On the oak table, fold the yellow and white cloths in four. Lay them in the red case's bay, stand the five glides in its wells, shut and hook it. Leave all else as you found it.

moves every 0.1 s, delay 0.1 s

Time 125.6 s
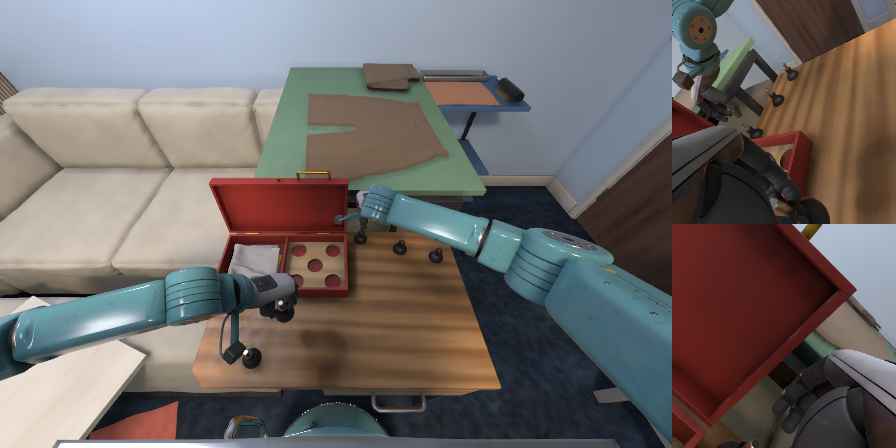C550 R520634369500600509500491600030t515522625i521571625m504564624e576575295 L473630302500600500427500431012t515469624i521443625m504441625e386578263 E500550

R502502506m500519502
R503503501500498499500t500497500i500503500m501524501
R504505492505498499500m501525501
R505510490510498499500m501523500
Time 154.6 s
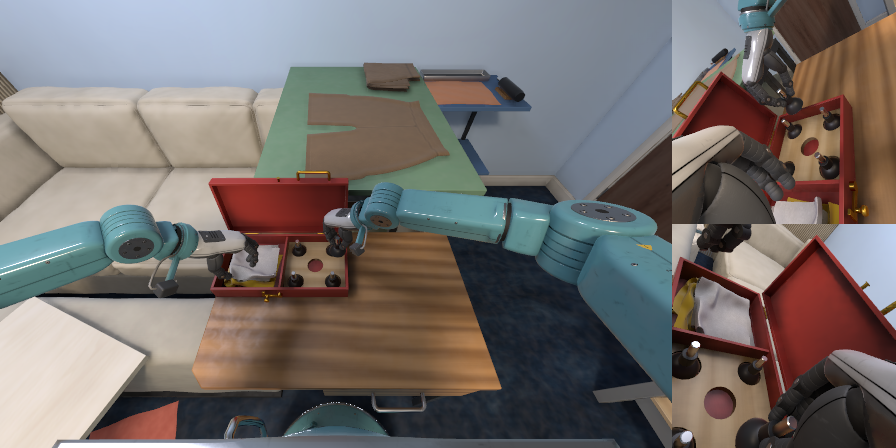C550 R500631345500600500424500566012t515533624i521561625m504558625e580564298 L447621321500600500423500436040t515481624i522426625m504426626e375559259 E500550

R471509497
R482511498
R492507499
hold
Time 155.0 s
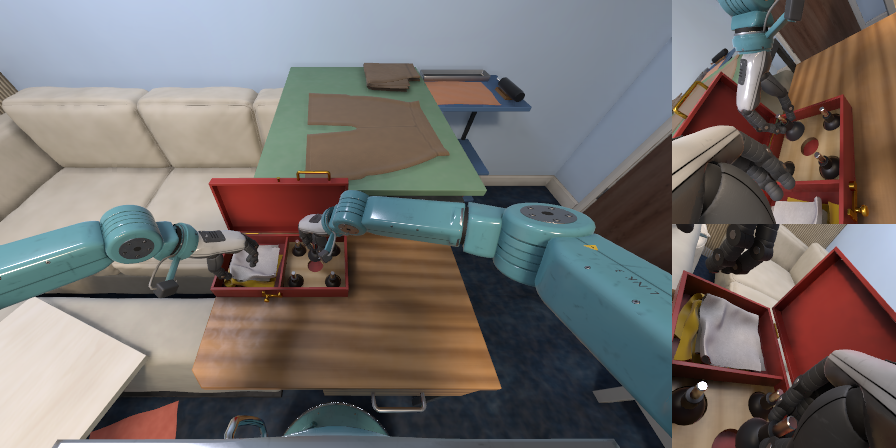C550 R486635344500600500424500565012t515533624i521561625m504558625e569567299 L447621321500600500423500436040t515481624i522426625m504426626e375559259 E500550

R500500500
hold
hold
R500509500
R500519500499499500500
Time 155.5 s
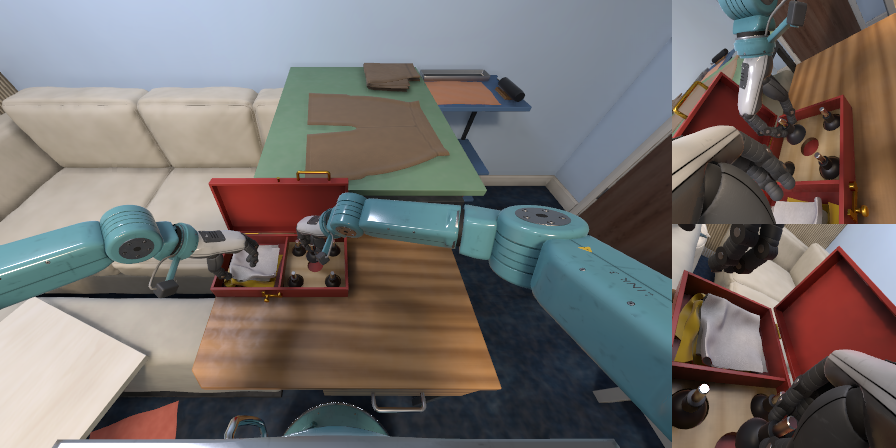C550 R486636344500600501424500565012t515533624i521561625m504558625e568568299 L447621321500600500423500436040t515481624i522426625m504426626e375559259 E500550

R500523500
R501521500
R500518500
R500515500
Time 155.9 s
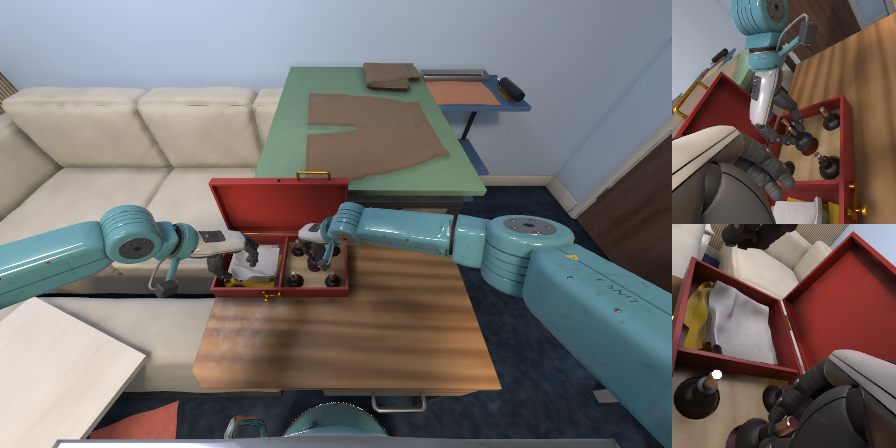C550 R486644344500600499423501564012t515533624i521561625m504558625e565572297 L447621321500600500423500436040t515481624i522426625m504426626e375559259 E500550

R500512500
R500509500
R500505500
hold
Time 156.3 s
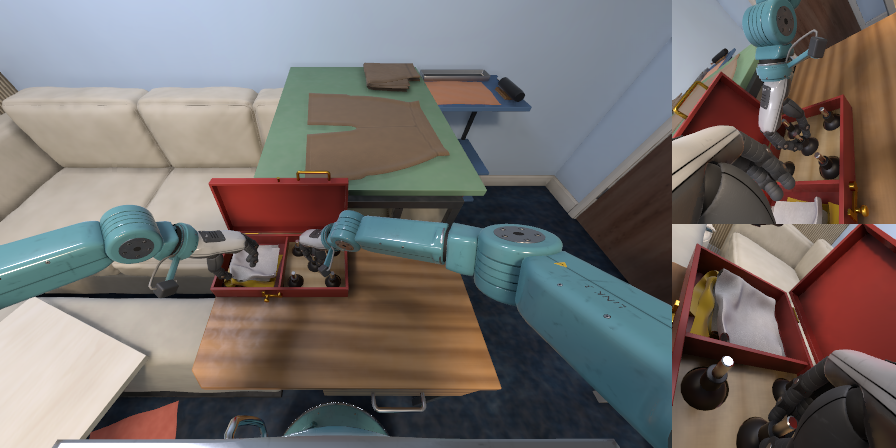C550 R486649344500600500423500564012t515533624i521561625m504558625e563574296 L447621321500600500423500436040t515481624i522426625m504426626e375559259 E500550

hold
Rt501508498i500494498m500498499
Rt500503499i500498499m500499499
Rt500499500i500501500m500501500
Rt500499500i500501500
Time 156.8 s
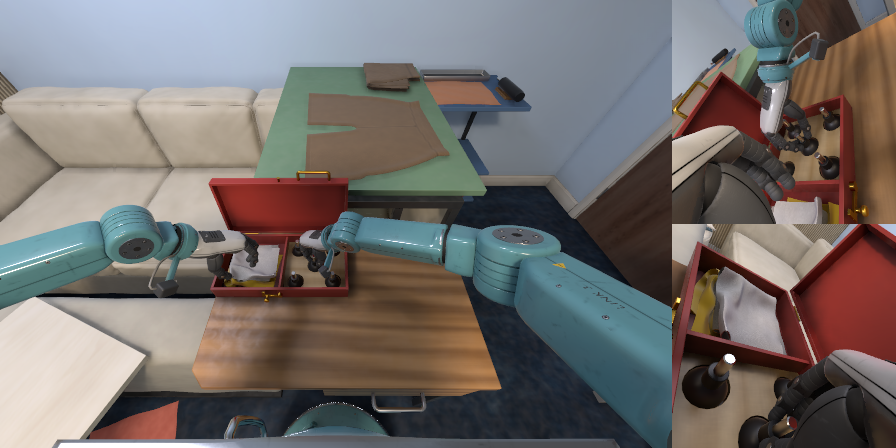C550 R486650344500600500423500564012t515532624i521562625m504558625e563575296 L447621321500600500423500436040t515481624i522426625m504426626e375559259 E500550

Rt500498500i500502500m500502500
Rt500498500i500502500m500503500
Rt500494500i500506500m500508500
Rt500490500i500510500m500513500
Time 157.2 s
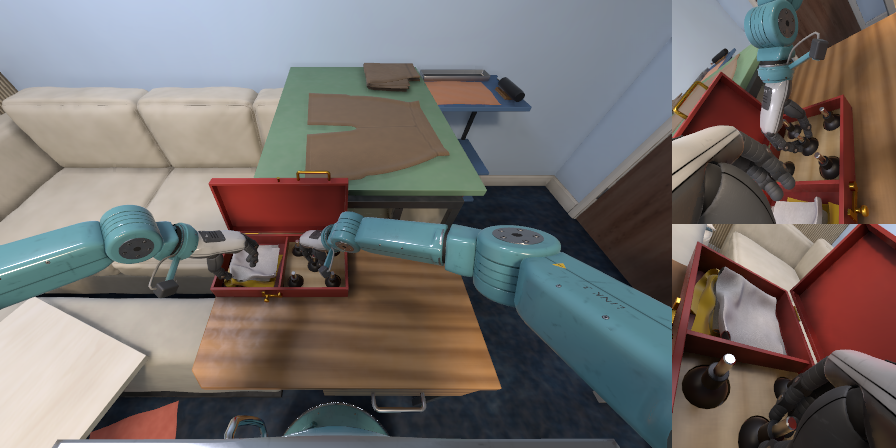C550 R486650344500600500423500564017t515530624i521564625m504560625e563575296 L447621321500600500423500436040t515481624i522426625m504426626e375559259 E500550

Rt500490500i500509500m500513500
R500501500i500506500m500508500
Rt500497500
hold
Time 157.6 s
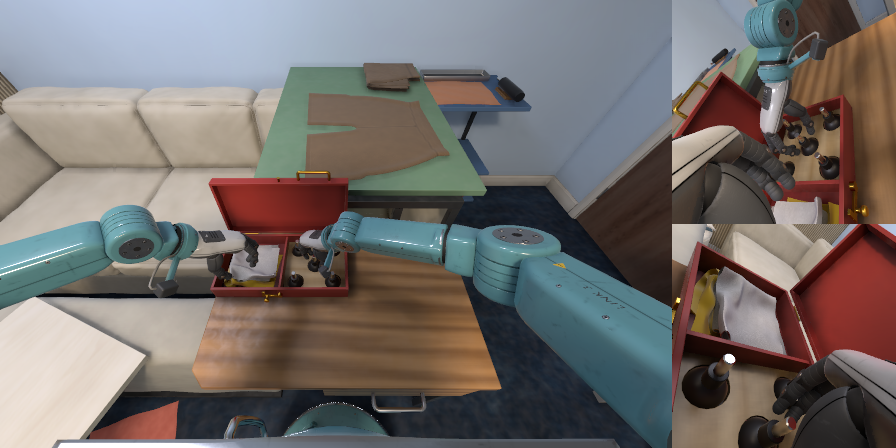C550 R486650344500600500423500564038t515520624i521573625m504573625e563575296 L447621321500600500423500436040t515481624i522426625m504426626e375559259 E500550

R500498500
R500490500
R501479500
R506466497500501500500e518483508
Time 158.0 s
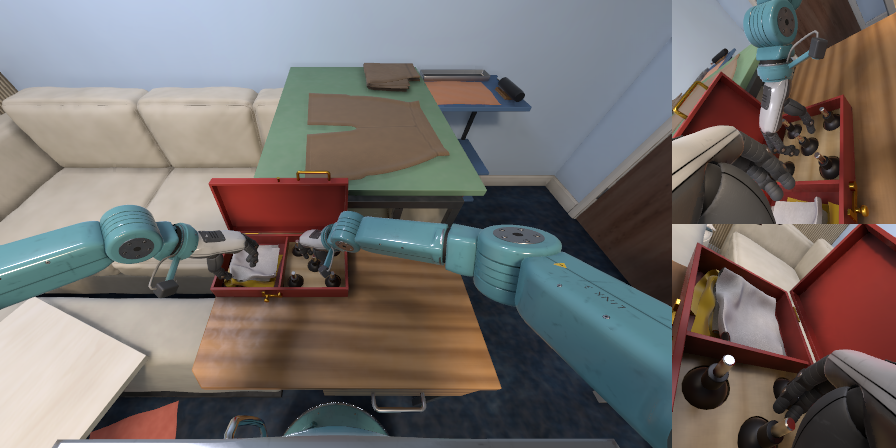C550 R486648344500600500423500564040t515519624i521574625m504574625e564574296 L447621321500600500423500436040t515481624i522426625m504426626e375559259 E500550

R513458494500503500500e528479508
R528465487500505500500
R542477480500508500500
R550487476499510500500
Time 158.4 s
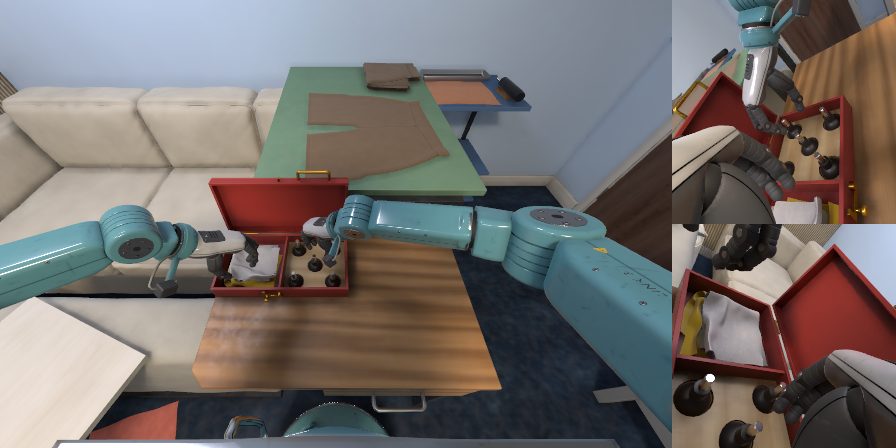C550 R492633341500600500426500567040t515519624i521574625m504574625e575567298 L447621321500600500423500436040t515481624i522426625m504426626e375559259 E500550

R552491475499510500500
R553493475499510500500e550495476
R553494475499510500500e548493473
R553493474499511499500e545492470
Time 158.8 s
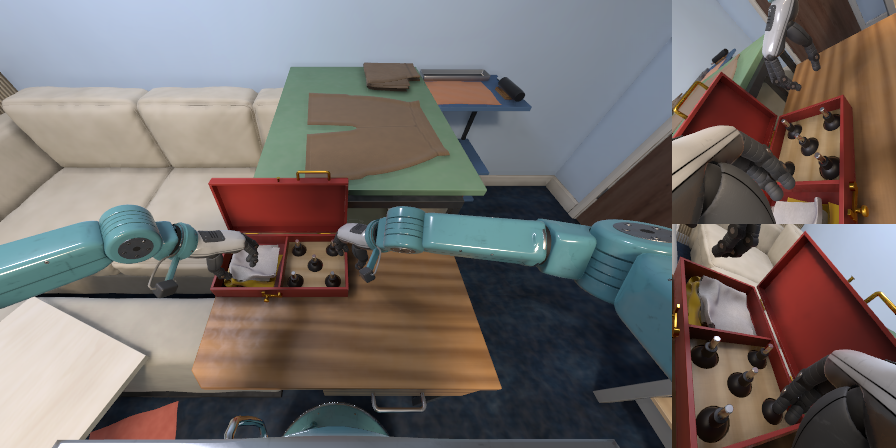C550 R513629331500600500436500577040t515519624i521574625m504574625e597566290 L447621321500600500423500436040t515481624i522426625m504426626e375559259 E500550

R553493474500511499500e543491467
R551493475500510500500
R550494476499510500500
R544494479499509500500
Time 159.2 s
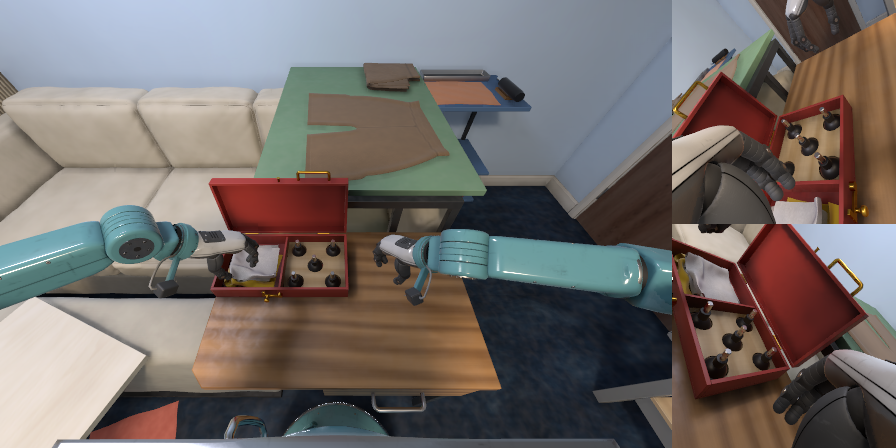C550 R534625321499600501449499586040t515519624i521574625m504574625e616563276 L447621321500600500423500436040t515481624i522426625m504426626e375559259 E500550

R536495483500507499500
R521498490500504499500
hold
R501500500
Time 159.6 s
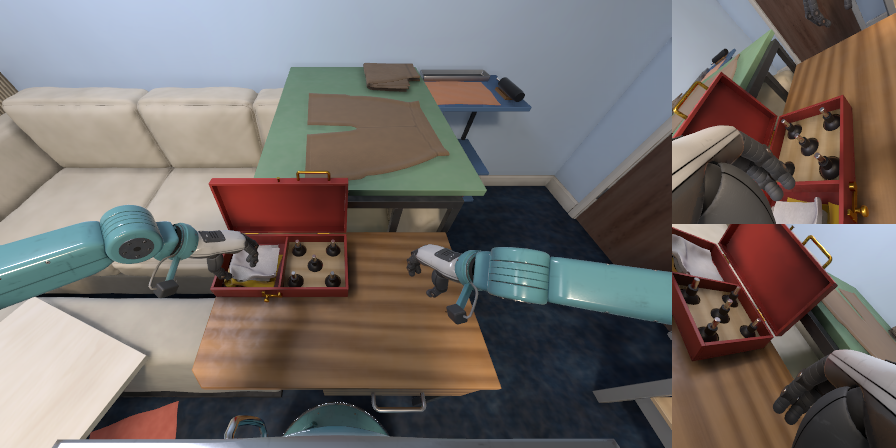C550 R549623314500600501458499591040t515519624i521574625m504574625e626558264 L447621321500600500423500436040t515481624i522426625m504426626e375559260 E500550

hold
R500500500
Lt500501500i499498500m500501499
Lt500507502i498490502m500509495
Lt500518501i496479501m501526477
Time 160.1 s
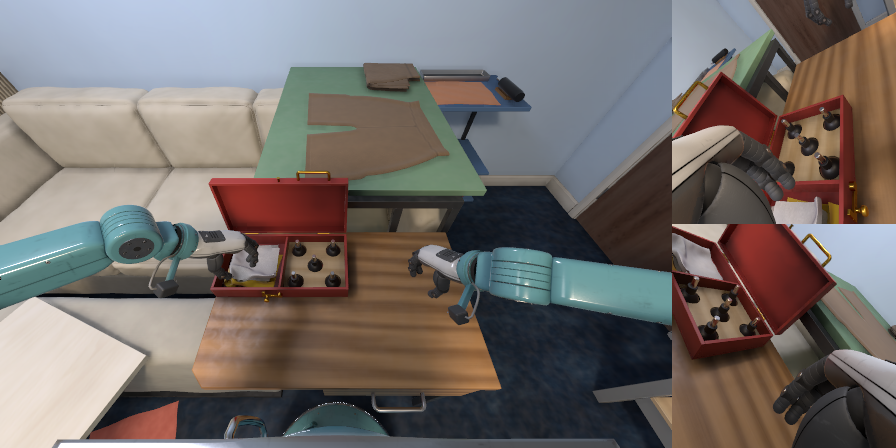C550 R549623313500600500458500591040t515519624i521574625m504574625e626558264 L447621321500600500423500436040t515481624i521426625m504426626e375559259 E500550

Lt500526499i495477499m502527462
Lt501524497i496479496m503519458
Lm502507474
Li499493498m500502486
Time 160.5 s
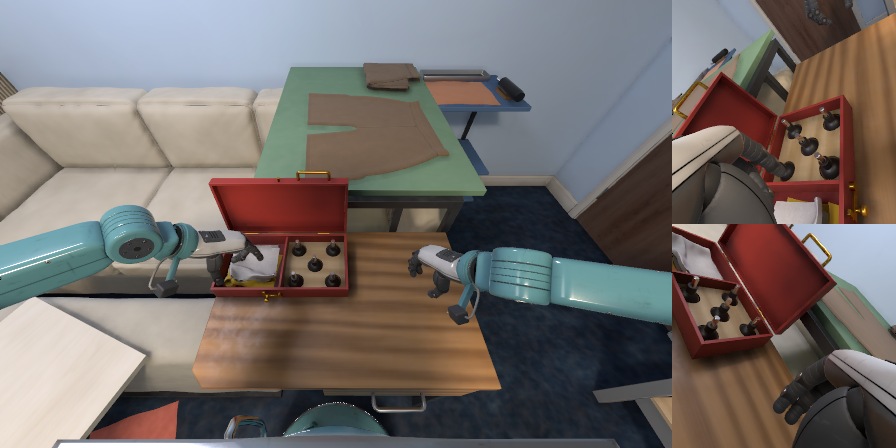C550 R549623313500600500458500591040t515519624i521574625m504574625e626558264 L447621321500600500423500436062t515505624i516401625m506455589e375559259 E500550

Lt500503500m500501494
hold
hold
hold
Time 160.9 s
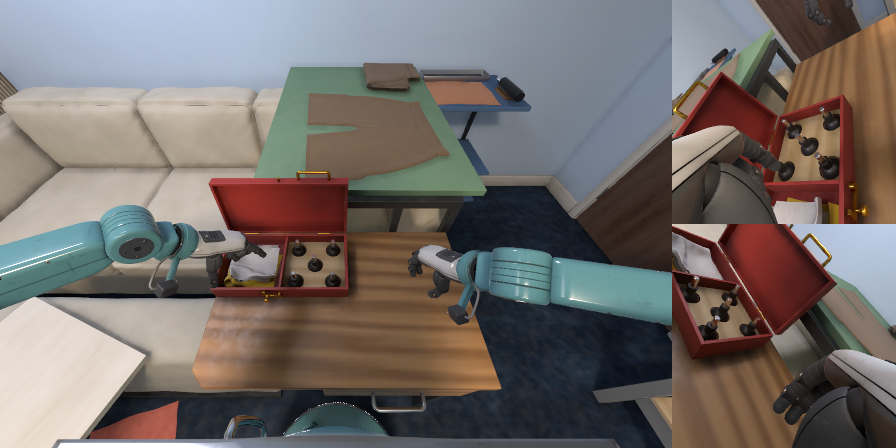C550 R549623313500600500458500591040t515519624i521574625m504574625e626558264 L447621321500600500423500436072t515513623i516394623m506457575e375559259 E500550

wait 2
L507495500501495499500t500495501i500504501
L515489500502490499500t500489501i500513502
L522483499502486498500t500484501i500518502
L526481499502484498500t500486501i500515501
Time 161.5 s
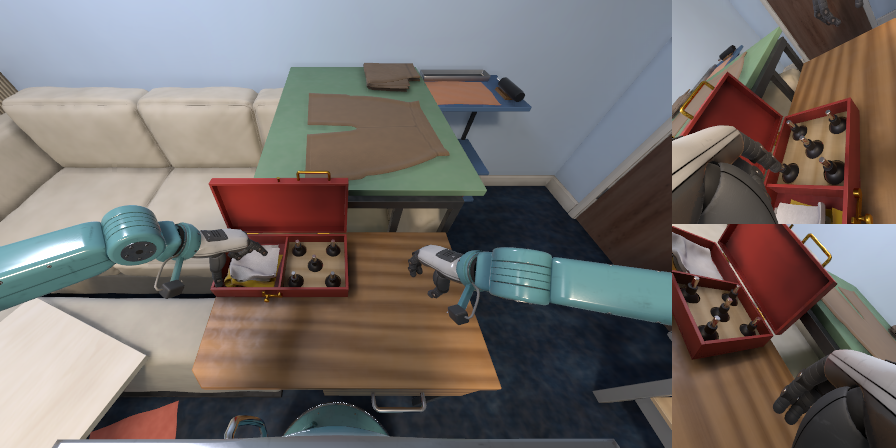C550 R549623313500600500458500591040t515519624i521574625m504574625e626558264 L450619321501600501428501431065t516508624i516399625m506457574e376560260 E500550

L528479499503482498500t500487500i500512500
L529479499503482498500t500487500i500511500
L529479499503482498500t500488500i500512500
L529479500503481498500t500489500i500511500e526515527
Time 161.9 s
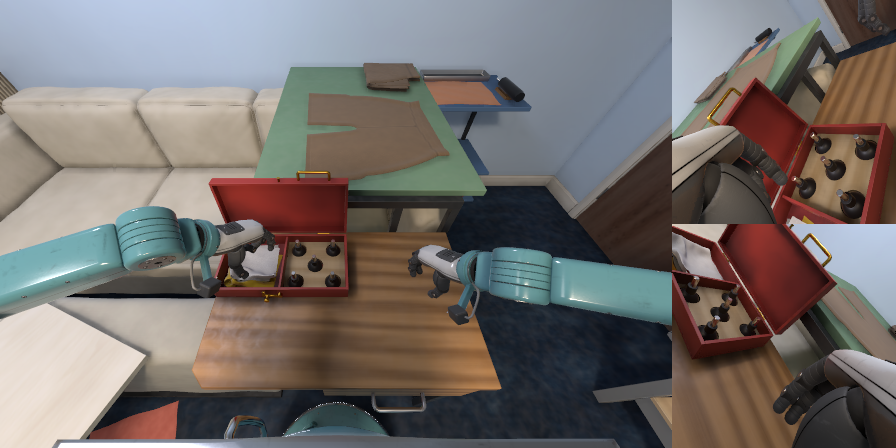C550 R549623313500600500458500591040t515519624i521574625m504574625e626558264 L461611321503600505447506415039t516491624i516417625m506457574e381565265 E500550

L528478500504481499500t500492500i500505500
L528478499504482499500t500498500i500503500
L529479499503482499500t500498500
L529480503503482500500i500504499
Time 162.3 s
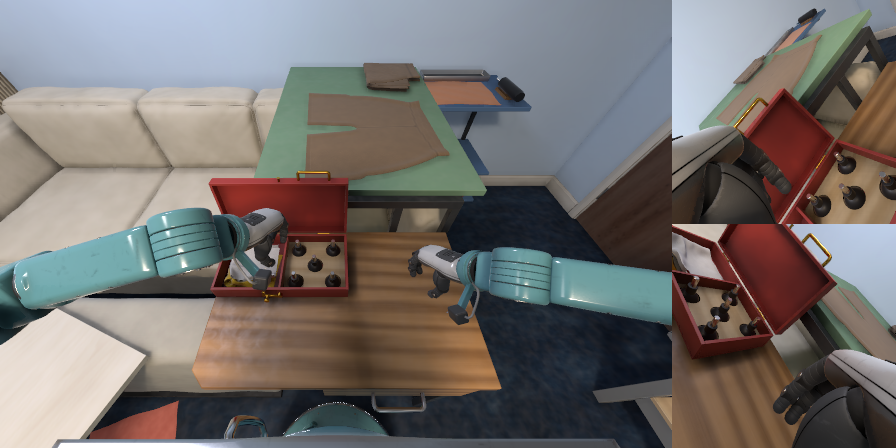C550 R549623313500600500458500591040t515519624i521574625m504574625e626558264 L473602321503599511471512405023t515480625i516426626m506457574e393572277 E500550

L527479514503482500500t500494499i500508499m500500498
L524480526503484500500t500499500i499500500m500499500
L516485539502490500500
L507491548m500500501e514486514
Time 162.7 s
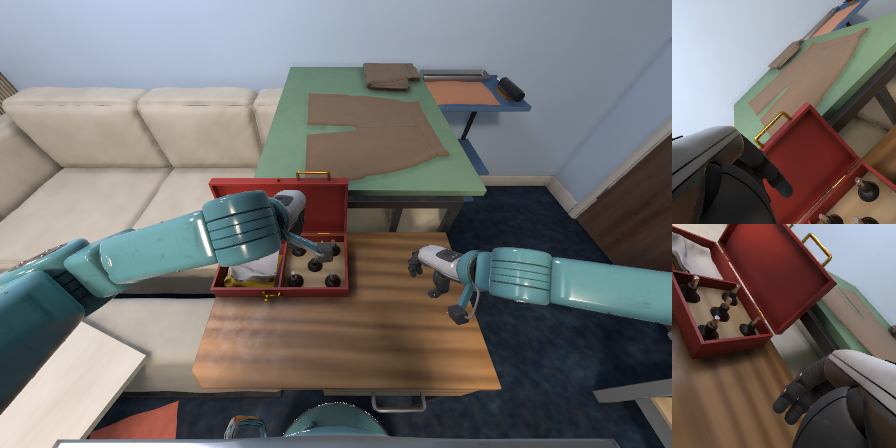C550 R549624313500600500458500591040t515519624i521574625m504574625e626558264 L484593327501599516496516401018t516477624i516432625m506457573e413574290 E500550

L501494553e506484511
L500494555501500500500e507486510
L500494555e510487510
L499496554e512487510
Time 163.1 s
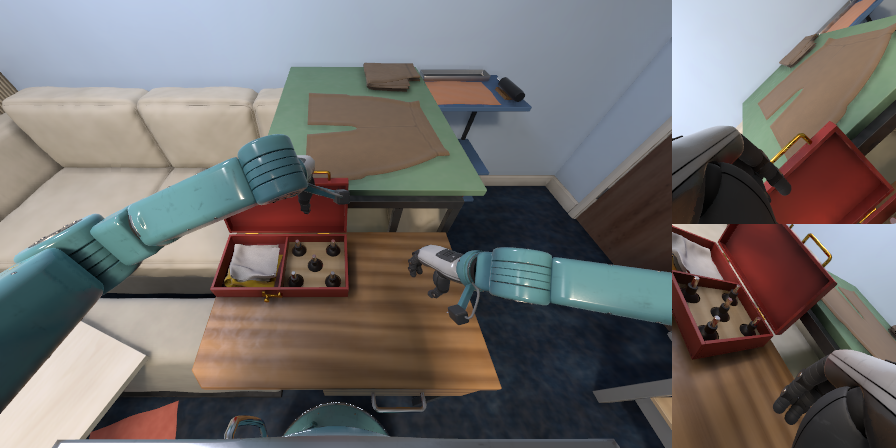C550 R549623313500600500458500591040t515519624i521574625m504574625e626558264 L486589348500599516500516401022t515479625i515428625m506457574e419568295 E500550

L499498554e515487509
L499502552
L499512542
L499522530
